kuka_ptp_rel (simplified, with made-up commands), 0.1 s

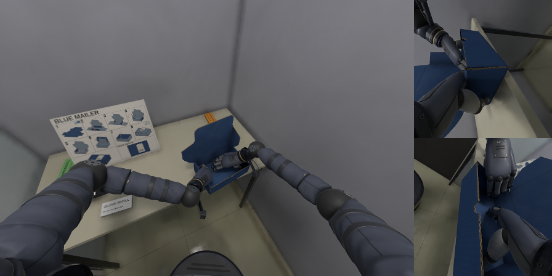R joints 44 24 -61 65 86 -55 -80, 559 -81 7, 18 4 -98, -9 100 2, 96, tips 16 -26 115, 21 120 115, 5 120 116, -13 121 113, -28 116 94. L joints 57 26 -111 102 -11 -67 46, 501 60 34, 58 40 -71, -57 82 -1, 4, tips 17 -39 123, 22 -58 123, 4 -58 124, -13 -59 122, -27 -59 109. Torso joints 772. Base. Camera 129 4 704, 69 4 -73, 5 -100 0

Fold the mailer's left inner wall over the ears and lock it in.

L: PTP_REL {A1 -0.12, A2 -0.15, A3 -0.06, A4 -0.50, A5 0.02, A6 0.36, A7 -0.08}
L: GRIP(0.0)
L: SET_thumb({thumb_x -1.4, thumb_y 5.1, thumb_z 3.6})
L: SET_index({index_x 0.0, index_y -3.2, index_z 1.6})
L: SET_middle({middle_x 0.1, middle_y -2.8, middle_z 2.2})
L: SET_ring({ring_x -0.4, ring_y -1.2, ring_z 0.8})
L: SET_little({little_x -0.6, little_y -1.1, little_z 0.7})
